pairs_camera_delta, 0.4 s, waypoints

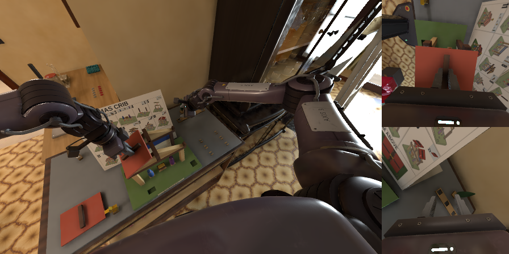R -50 -94 753, -42 12 90, -4 -99 12, 46. L -236 93 492, 18 53 83, -55 -65 53, 13. Base. Head -18 50. Camera 674, 0 -63 -77

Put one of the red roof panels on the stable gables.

R: position x=+13 y=-17 z=+37 rotation rx=-5.6 ry=-3.6 rz=+28.8 | L: position x=+0 y=+0 z=+0 grip=-13 | base forward=+0 left=+0 turn_left=+0.0
